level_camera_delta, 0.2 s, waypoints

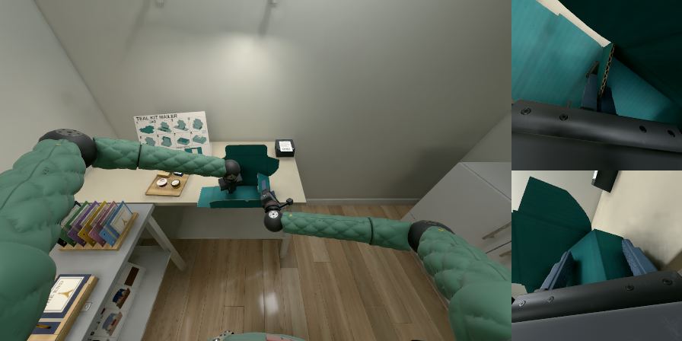R 64 672 602, -6 13 99, 54 84 -8, 78. L -137 726 631, -11 96 24, 92 1 40, 2. Base. Head 0 42. Camera 1543, 0 68 74, 100 0 0

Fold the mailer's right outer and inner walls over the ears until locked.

R497504504492493484496 L499510498499500501498 E501500
